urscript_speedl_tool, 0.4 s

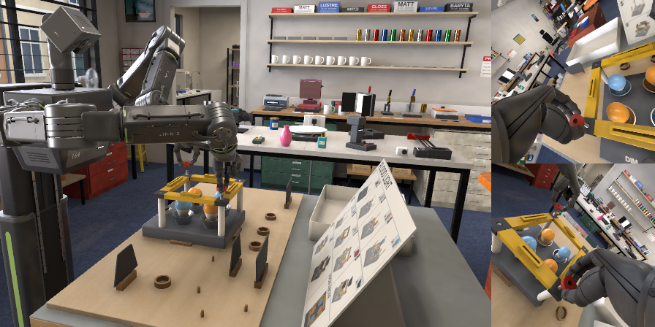R -51 296 883, 0 100 1, 13 -1 99, 18, tips 12 23 104, 20 53 106, 5 53 105, -8 36 47, -18 35 42. L -171 292 1092, 1 100 0, -89 1 -45, 17, tips 14 -22 104, 20 -51 106, 5 -53 105, -9 -36 47, -18 -35 43. Base. Camera 476, 1 26 97, 100 -3 0

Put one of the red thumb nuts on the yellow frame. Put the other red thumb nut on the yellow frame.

speedl(in_tool([0.000, 0.001, 0.000, 0.00, 0.00, 0.00]), a=5) # right
rq_move(245) # right
set_thumb([0.000, 0.000, 0.000]) # right
set_index([0.000, 0.000, 0.000]) # right
set_middle([0.000, 0.000, 0.000]) # right
set_ring([0.000, 0.000, 0.000]) # right
set_little([0.000, 0.000, 0.000]) # right
speedl(in_tool([0.000, -0.002, 0.003, 0.00, 0.00, 0.00]), a=5) # left
rq_move(247) # left
set_thumb([-0.004, 0.000, 0.000]) # left
set_index([0.000, 0.000, 0.000]) # left
set_middle([0.000, 0.000, 0.000]) # left
set_ring([0.000, 0.000, 0.000]) # left
set_little([0.000, 0.000, 0.000]) # left
set_base([0.000, 0.000, 0.000])
